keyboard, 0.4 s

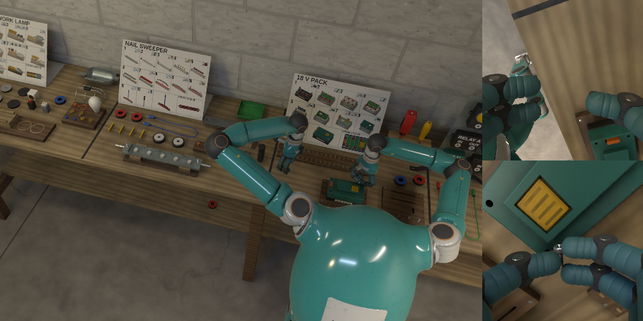R 570 1403 1106, 0 100 0, -58 0 82, 0, tips 0 -10 129, 12 8 131, -12 6 130. L 263 1313 1099, 0 100 0, 56 0 83, 33, tips 0 26 129, 12 -24 131, -12 -24 131. Base. Camera 1485, 5 76 65, 100 -6 0

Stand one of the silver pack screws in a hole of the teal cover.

R> d16 r1 s3 e3
